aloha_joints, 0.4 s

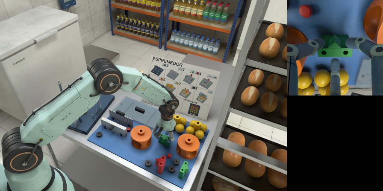R joints 32 48 81 6 45 -97, 481 -313 74, 0 0 -100, 49 87 0, 42, tips 0 -29 146, 25 14 146, -25 14 146. Torso joints 273. Base. Camera -236 -592 1022, 65 37 -66, 50 -87 1
[0.555, 0.832, 1.415, 0.108, 0.780, -1.686, 0.30, 0.000, -0.029, 0.146, 0.025, 0.014, 0.146, -0.025, 0.014, 0.146, 0.273, 0.000, 0.000, 0.000]

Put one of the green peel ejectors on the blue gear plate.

[0.553, 0.851, 1.412, 0.110, 0.761, -1.687, 0.29, 0.000, -0.028, 0.147, 0.024, 0.014, 0.147, -0.025, 0.015, 0.147, 0.273, 0.000, 0.000, 0.000]
